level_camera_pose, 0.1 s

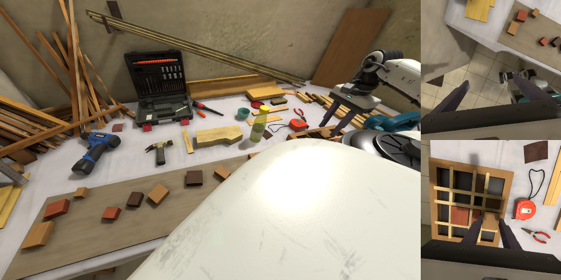R 500 390 452, 1 100 0, -26 0 96, 47. L -415 237 -145, 0 100 0, 68 0 73, 128. Base. Camera 463, 0 71 70, 100 0 0
R625597363501600500474500596047 L396559214500600500568500573128 B500500500

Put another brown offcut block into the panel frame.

R616596359501600500475500597047
